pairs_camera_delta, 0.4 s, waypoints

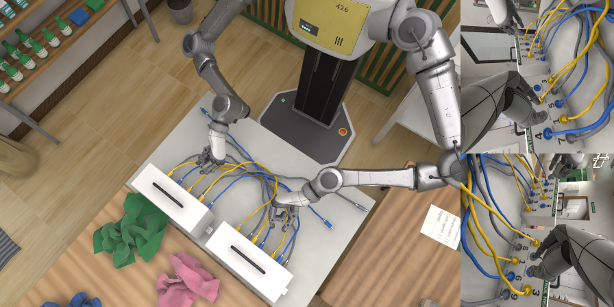R -101 46 1185, -67 53 52, 36 84 -40, 9, tips 16 33 134, 16 69 136, 7 47 76, -10 44 70. L 156 234 1092, -19 93 33, 96 25 -15, 9, tips 16 -32 134, 16 -69 136, 7 -47 76, -11 -44 70. Base. Camera 1252, -8 -35 -93

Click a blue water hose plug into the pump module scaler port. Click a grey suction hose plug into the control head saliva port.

R: position x=-15 y=-43 z=+24 rotation rx=+1.8 ry=+7.6 rz=+15.9 grip=-1 thumb thumb_x=+0 thumb_y=+0 thumb_z=+0 index index_x=+0 index_y=+0 index_z=+0 middle middle_x=+0 middle_y=+0 middle_z=+2 ring ring_x=+0 ring_y=-1 ring_z=+0 | L: position x=+36 y=-4 z=+4 rotation rx=+0.3 ry=-4.4 rz=-11.9 thumb thumb_x=+0 thumb_y=-1 thumb_z=+0 index index_x=+0 index_y=+1 index_z=+0 middle middle_x=+0 middle_y=+0 middle_z=+2 ring ring_x=+0 ring_y=+0 ring_z=+1 | base forward=+0 left=+0 turn_left=+0.0
